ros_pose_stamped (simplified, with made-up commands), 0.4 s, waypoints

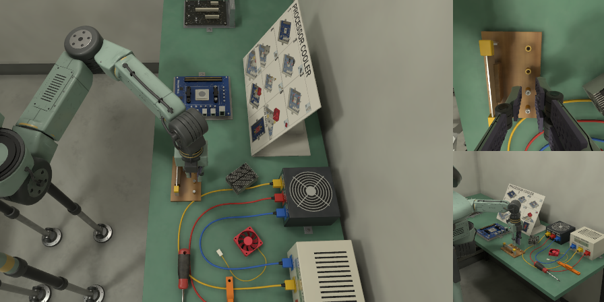R 622 81 857, 0 1 -100, 100 -1 0, 18. Camera 668 -338 1745, 5 48 -87, 100 -4 3
pose: {position: {x: 0.6219, y: 0.0810, z: 0.8572}, orientation: {x: -0.710, y: -0.704, z: -0.003, w: 0.002}}
gripper: {position: 0.0184}

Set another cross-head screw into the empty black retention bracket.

pose: {position: {x: 0.6212, y: 0.0775, z: 0.8532}, orientation: {x: -0.712, y: -0.703, z: 0.000, w: 0.000}}
